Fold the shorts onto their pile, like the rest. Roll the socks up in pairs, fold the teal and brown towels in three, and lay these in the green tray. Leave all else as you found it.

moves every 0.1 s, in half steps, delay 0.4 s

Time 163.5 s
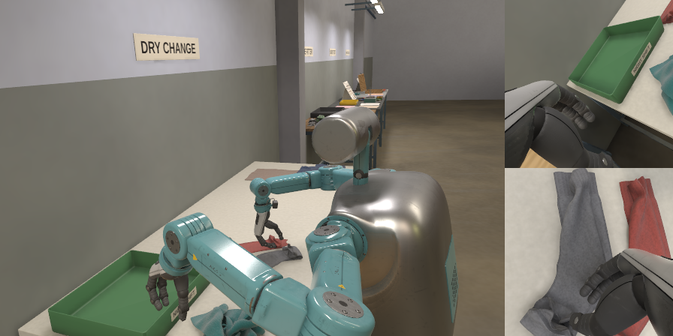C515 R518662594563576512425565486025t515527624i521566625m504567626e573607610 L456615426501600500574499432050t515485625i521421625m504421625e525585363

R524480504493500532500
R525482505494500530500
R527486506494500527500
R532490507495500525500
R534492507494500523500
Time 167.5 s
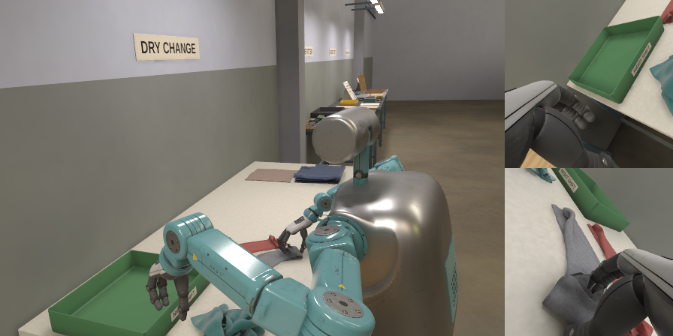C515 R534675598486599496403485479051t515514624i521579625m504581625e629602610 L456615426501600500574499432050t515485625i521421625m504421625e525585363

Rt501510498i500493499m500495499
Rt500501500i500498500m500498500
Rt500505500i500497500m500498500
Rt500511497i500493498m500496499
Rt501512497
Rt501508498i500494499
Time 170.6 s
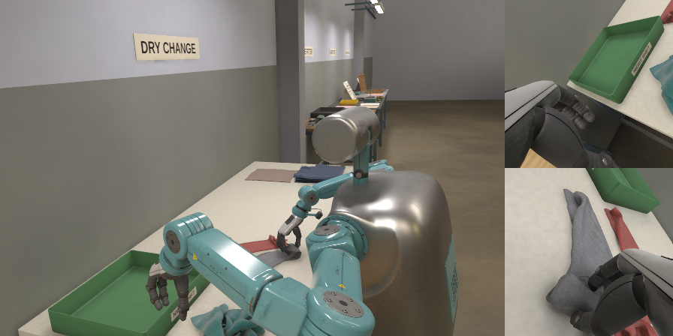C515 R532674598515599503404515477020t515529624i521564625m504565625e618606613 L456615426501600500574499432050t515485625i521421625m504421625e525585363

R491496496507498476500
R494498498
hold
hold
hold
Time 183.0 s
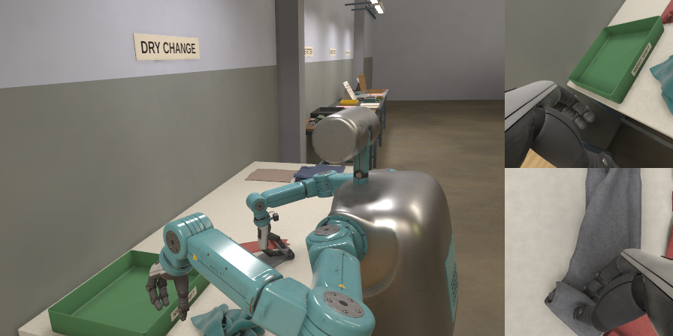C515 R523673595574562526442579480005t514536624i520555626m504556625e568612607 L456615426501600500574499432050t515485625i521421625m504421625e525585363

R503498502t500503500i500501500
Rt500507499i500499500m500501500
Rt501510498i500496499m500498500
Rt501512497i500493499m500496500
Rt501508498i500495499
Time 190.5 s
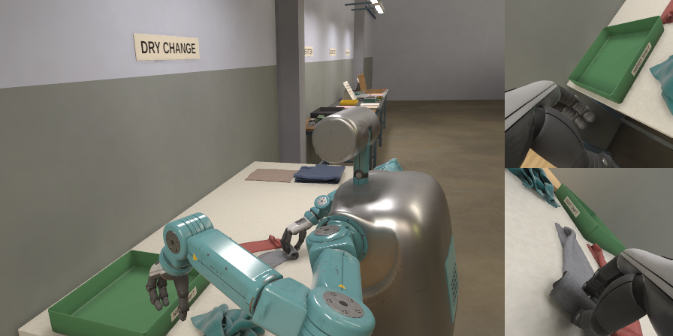C515 R531675598470595488412468465010t515531625i521556626m504555626e629605610 L456615425501600500574499432050t515485625i521421625m504421625e525585363

Rt501516495i498490496m501492497
Rt502527490i498484493m501488495
Rt504533486i498478490m501486493
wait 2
Rt504533486
Ri498478490m504488494
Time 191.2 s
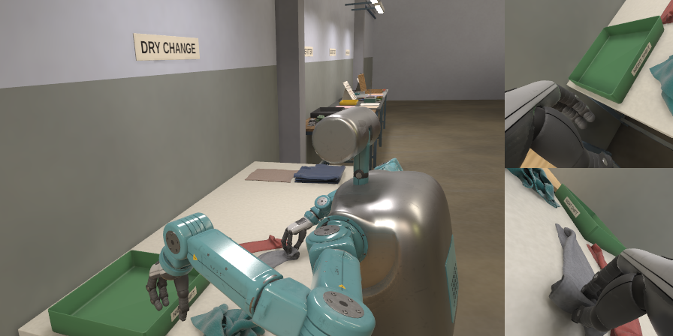C515 R531675597469595489412467465004t515533625i522552626m504553627e629605610 L456615425501600500574499432050t515485625i521421625m504421625e525585363

hold
R498500499503498492500
R497494498505496486500
R492490497506494480500t503534485
R492488497509494477500
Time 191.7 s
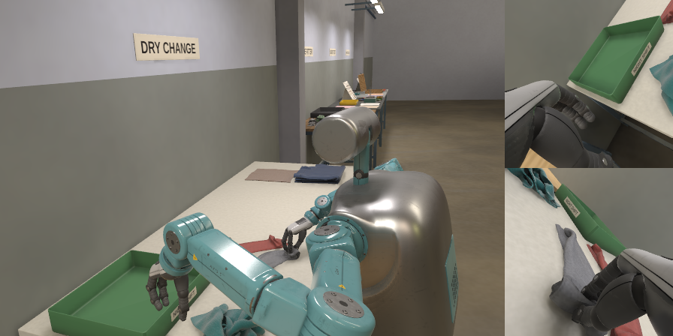C515 R531675597469595489412467465003t515533625i521551626m506551626e629605610 L456615425501600500574499432050t515485625i521421625m504421625e525585363

R491488496510494475500
R489488495511494474500e466500511
R486488495514492473500e456504511
R485490497516492472500
R485492494516492470500
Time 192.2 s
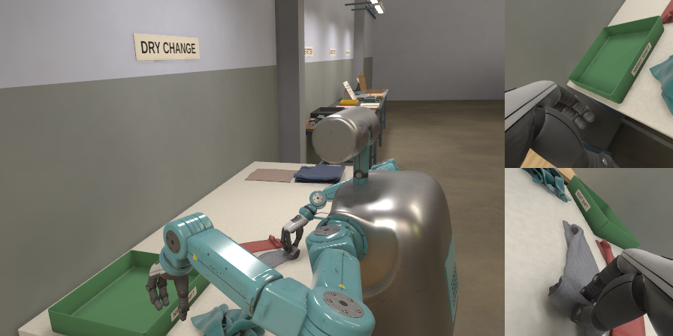C515 R531673597485599493410483460003t516533626i522550626m509551626e626605611 L456615426501600500574499432050t515485625i521421625m504421625e525585363

R483492493516492470500
R483492493518490471500
R481494492519490469500
R481498492519490469500
R481500492519490469500
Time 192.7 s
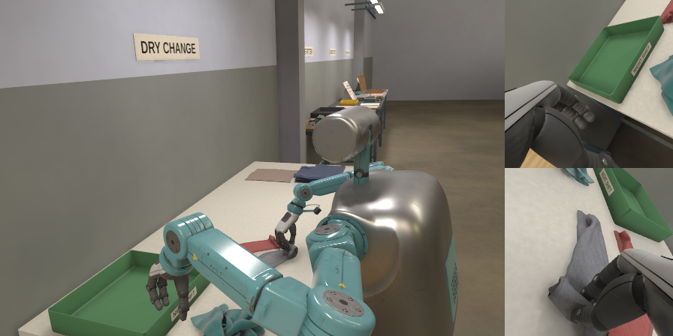C515 R528671596511599506413512453003t516532626i522550626m508550626e614607614 L456615426501600500574499432050t515485625i521421625m504421625e525584363

R481502492519492469500
R481504489519492472500
R481506489521490473500
R482508490520490475500
R483508493518492474500
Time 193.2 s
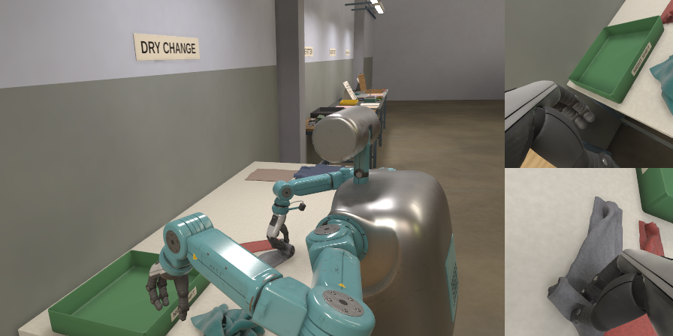C515 R525670595534592522423540450003t516532626i522550626m508550626e595609614 L456615426501600500574499432050t515485625i521421625m504421625e525584363

R483508493517492475500
R486510493517492478500e442498475
R487512491517492482500e448498477
R487514494514494483500
R491512496512496486500
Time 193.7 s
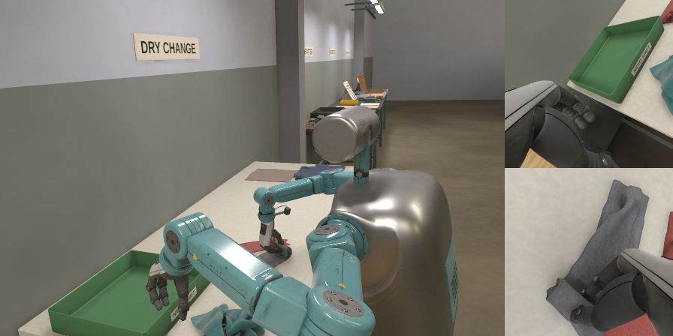C515 R520671594554573541442568455002t516532626i522550625m508550626e575611610 L456615426501600500574499432050t515485625i521421625m504421625e525584363

R495506497507496493500
hold
hold
hold
hold
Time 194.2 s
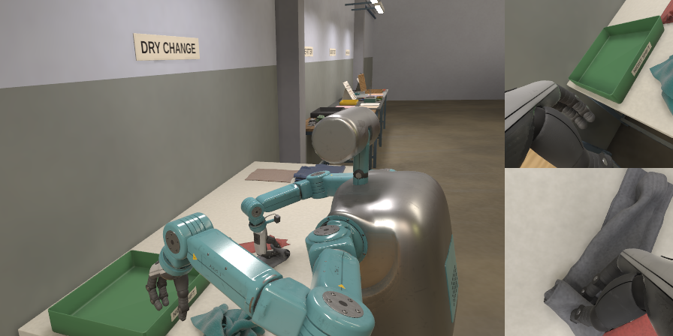C515 R518673593562559552456581461002t516532626i522550625m508550626e562611603 L456615426501600500574499432050t515485625i521421625m504421625e525585363

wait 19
R501498503
Rt501525490i498489495m496495496
R503496502t500507497i499506500m497507499
R503494502t499494499i500515501m498515500
R503494502t500491499i501517500m499513499
R502496501t500490500i501516499m499515500
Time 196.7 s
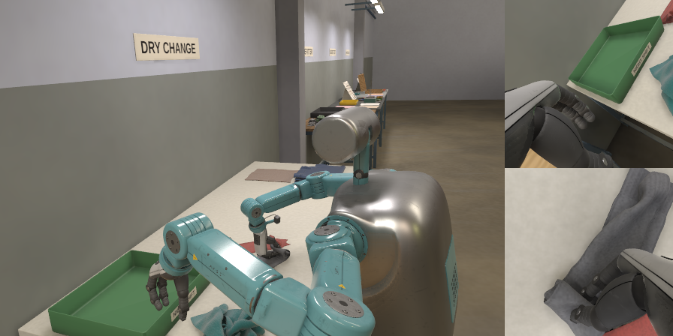C515 R518673593561558554457582462002t516532626i521550625m508550626e561611603 L456615426501600500574499432050t515485625i521421625m504421625e525585363

R502496501t500495500i500507499m499509500
R503496502t500499500i500501500m499507501
R503496502i500498500
R502496504t500501500m500504501
hold
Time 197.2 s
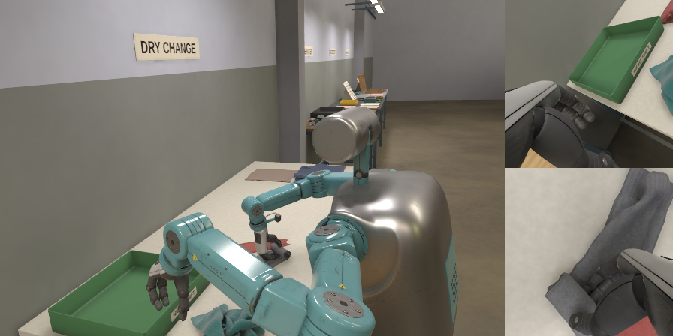C515 R518672593561558554457582462025t515526624i521568626m504564624e562611604 L456615426501600500574499432050t515485625i521421625m504421625e525585363

Rm500501501
hold
hold
Rm500499500
hold
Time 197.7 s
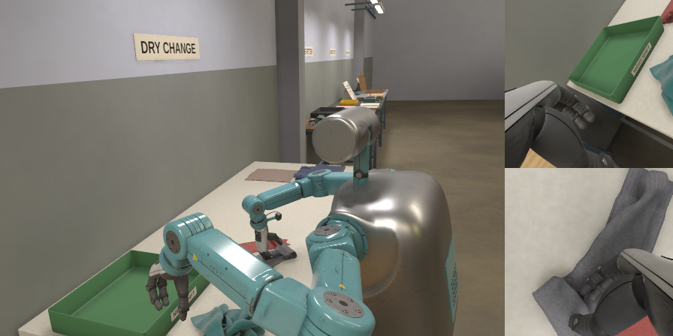C515 R519671594561558554457581462030t515525624i521568625m504571625e563610604 L456615426501600500574499432050t515485625i521421625m504421625e525585363

Rm500499500
Rm501499500
hold
R496500495m500499499
R486500485
R474498477
R469496474
R471490475499500502500
R476478479492500509500
R481464482487500515500
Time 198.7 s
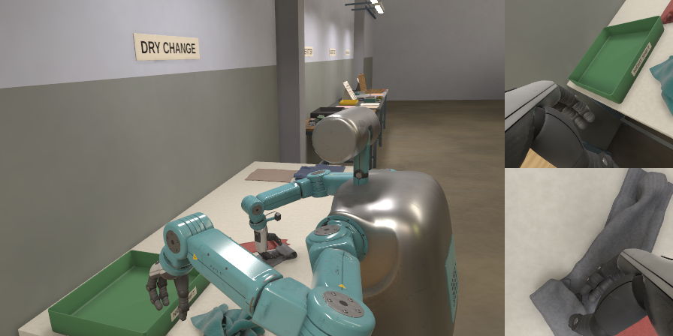C515 R518671593561558554457582462028t515525624i521568625m504568625e561610603 L456615426501600500574499432050t515485625i521421625m504421625e525585363

R488456489483500522500
R493458495479500524500
R500470500475500526500
R503480502475500526500
R505484506474500528500e562498530
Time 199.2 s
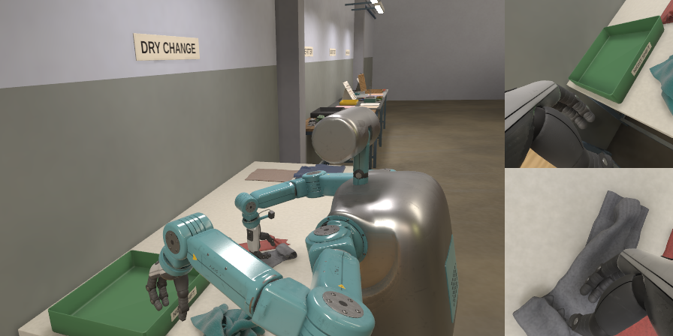C515 R510666586558564551452577458028t515525624i521568625m504568625e557609601 L456615426501600500574499432050t515485625i521421625m504421625e525585363

R507486507475500529500
R509488508475500529500
R510490510474500528500
R512492511474500528500
R515494513474500528500
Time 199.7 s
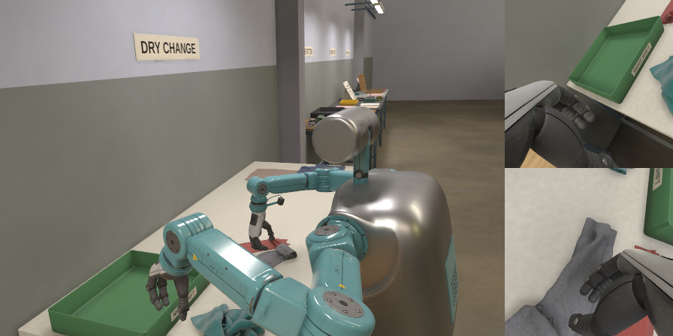C515 R509659585539585534436552443028t515525624i521568625m504568625e571608609 L456615426501600500574499432050t515485625i521421625m504421625e525585363

R519494515475498526500
R520496516476498525500
R522496517479500524500
R522498520479500524500
R524500521480500522500
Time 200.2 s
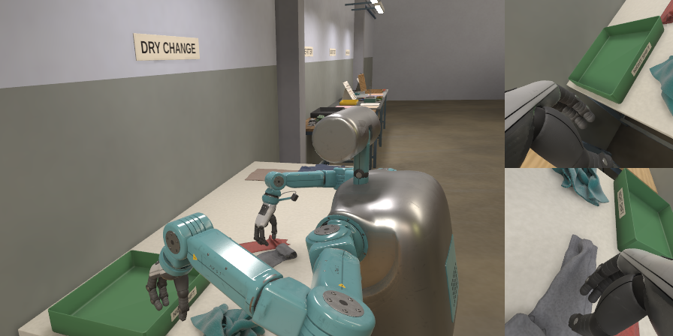C515 R511657587517597515427523435028t515525624i521568625m504568625e589610614 L456615426501600500574499432050t515485625i521421625m504421625e525585363

R524500521482500519500
R522500520484500516500
R518500517488500514500
R510502510
hold
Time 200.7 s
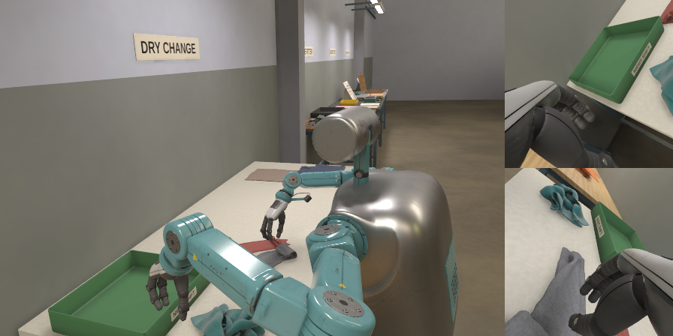C515 R516656591492599493426489433028t515525624i521568625m504568625e607611614 L456615426501600500574499432050t515485625i521421625m504421625e525585363

hold
hold
Rt509505500i500509501m500503501
Rt535521494i501528500m500514504
Rt549540480i503553489m500547501
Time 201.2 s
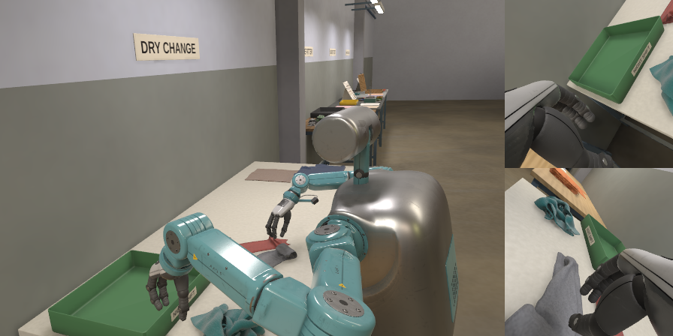C515 R520656594482597484428476435028t515525624i521568625m504568625e614610613 L456615426501600500574499432050t515485625i521421625m504421625e525585363

Rt541555464i505560475m500573483
Rt507560456i504542476m500562477
Rt489542468i502520484m501533481
Rt487521483i501507493m501511491
Rt492506496i501505494m500507493
Rt508495502
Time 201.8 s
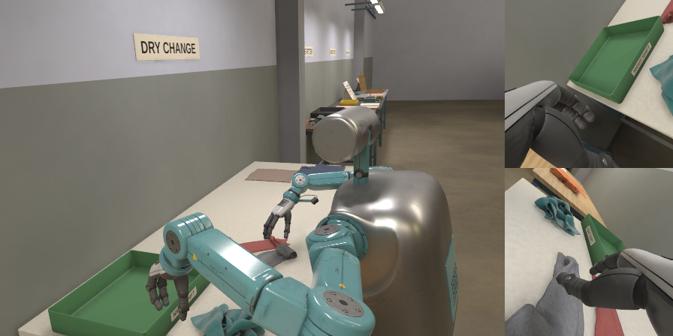C515 R520656594483597484428477435038t559552614i523609622m504600629e614610613 L456615426501600500574499432050t515485625i521421625m504421625e525585363

Rt522484503m500503496
Rt524484500
Rt522488492
Rt517491490
Rt515490491
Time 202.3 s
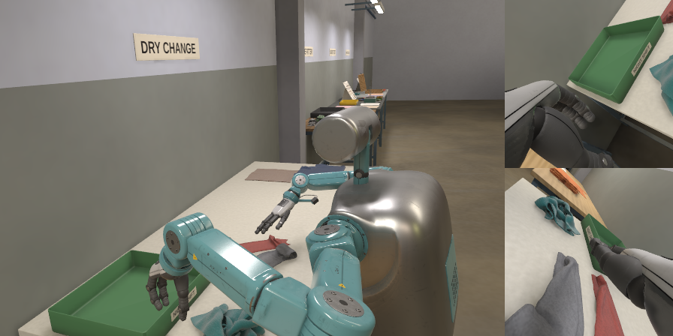C515 R520656594483597484428477435029t558602575i527642598m504652604e614610613 L456615426501600500574499432050t515485625i521421625m504421625e525585363

Rt515486493
Rt516482493
Rt515480493
Rt514480492
Rt512479491
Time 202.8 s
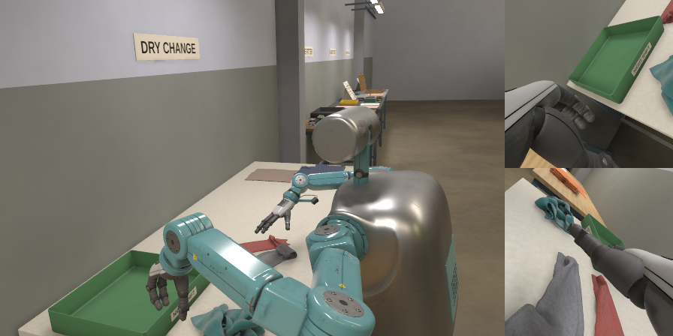C515 R520656594483597484428477435051t591582569i527643596m504653602e614610613 L456615426501600500574499432050t515485625i521421625m504421625e525585363

Rt510479490
Rt507480491
Rt506479490
Rt504477489
Rt503476488e501518496
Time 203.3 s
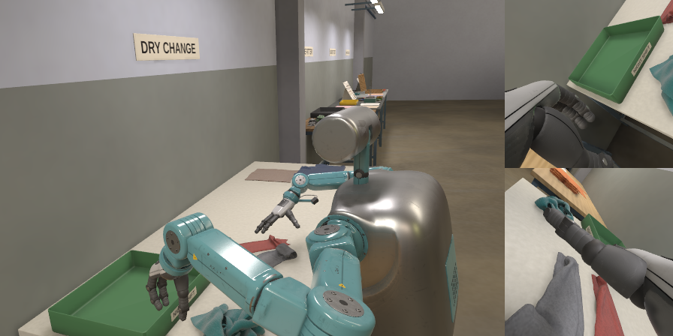C515 R520656594483597484428477435079t613554558i527643596m504653602e614610613 L456615426501600500574499432050t515485625i521421625m504421625e525585363

Rt501476488e498534492
Rt500483491e500538490
Re498538489
Rt499494497e496540488
Re496542485
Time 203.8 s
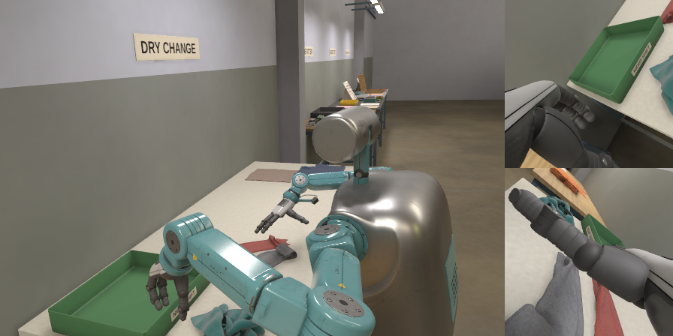C515 R520656594483597485428477435096t623521542i527643596m504653602e614612613 L456615425501600500574499432050t515485625i521421625m504421625e525585363

Re491546482
Re488550479
Re484550477
R514504505499504502500e508532481
R535508512499508502500e542506488
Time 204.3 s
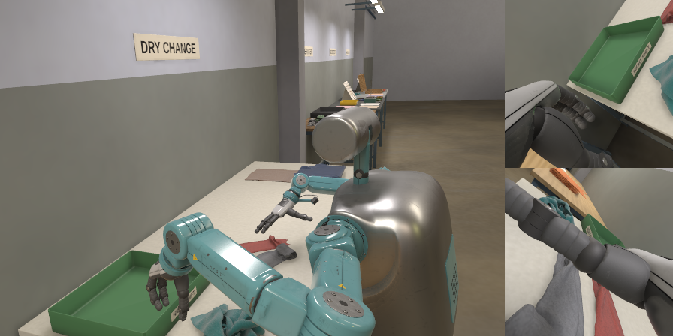C515 R520656594483597484428477435096t623505534i527643596m504653602e613622610 L456615426501600500574499432050t515485625i521421625m504421625e525585363

R552514516498512503500
R558518518498514503500
R560524519498516503500
R560530519498518503500
R558536518497520505500
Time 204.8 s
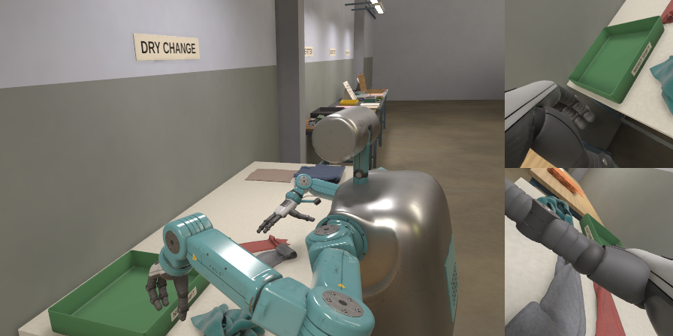C515 R522657595482597484427476436096t622504533i527643596m504653602e615631605 L456615426501600500574499432050t515485625i521421625m504421625e525585363

R552540516497520505500
R544546513497520505500
R535548512498520503500
R526548508498520503500
R517546504498518503500
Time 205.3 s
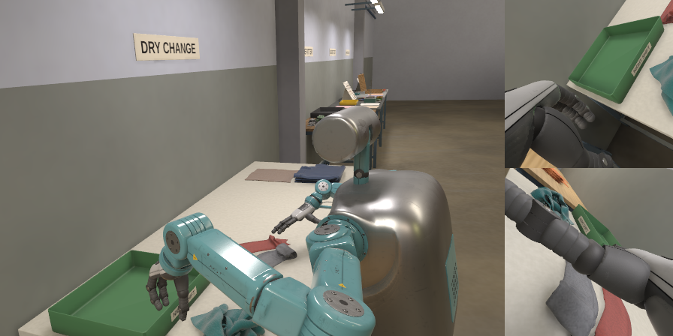C515 R537663600476596485419472448096t622504533i527643596m504653602e635627599 L456615426501600500574499432050t515485625i521421625m504421625e525585363

R509548501499514502500
R503550499
R500548500
R500542500
R500528500
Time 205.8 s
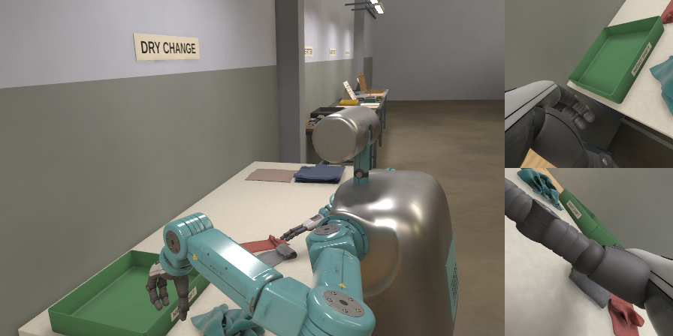C515 R547676603468594488412466466096t622504533i527643596m504653602e645634588 L456615426501600500574499432050t515485625i521421625m504421625e525585363

hold
hold
hold
R498500499
R494502498500498500500
